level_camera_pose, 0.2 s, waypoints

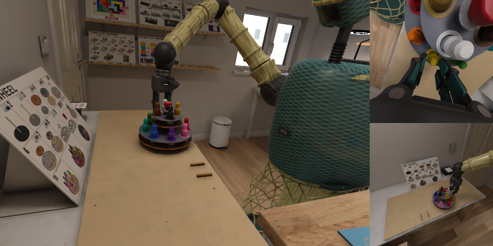R -73 292 840, 0 100 0, -87 0 -49, 31. Camera 1282, 4 38 93, 100 -9 0
R482573460500600500413500451031

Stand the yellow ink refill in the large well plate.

R482573460500600500414499450031
